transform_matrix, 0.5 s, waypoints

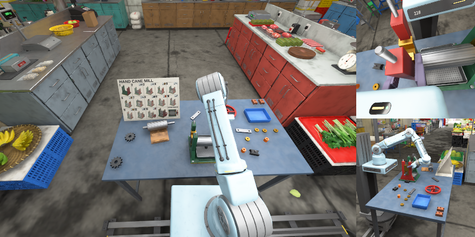R 455 -57 170, -92 -3 -40, -3 100 0, 29. Base. Head 0 49. Camera 18 184 780, 65 0 -76, 0 -100 0
matrix: -0.401 -0.029 -0.915 0.455 -0.010 1.000 -0.027 -0.057 0.916 -0.002 -0.401 0.170; gripper: 0.029
base: 0.000 0.000 0.000
head: -0.002 0.860

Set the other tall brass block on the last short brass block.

matrix: -0.398 -0.029 -0.917 0.455 -0.006 1.000 -0.028 -0.057 0.917 -0.005 -0.398 0.161; gripper: 0.019
